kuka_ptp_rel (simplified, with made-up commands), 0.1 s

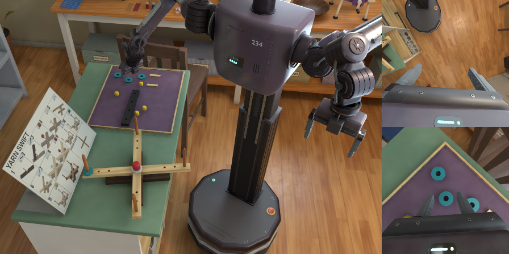R joints 97 132 -145 86 -25 -25 -35, -1 -695 872, -10 -44 -89, -98 22 0, 53. L joints 15 140 3 124 -74 51 126, 330 359 1329, 0 0 -100, 0 100 0, 110. Torso joints 891. Base. Camera 1098 418 2084, -58 -38 -72, -56 83 1

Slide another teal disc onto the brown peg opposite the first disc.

R: PTP_REL {A1 3.59, A2 2.24, A3 -0.02, A4 -1.48, A5 -0.48, A6 -0.93, A7 -3.83}
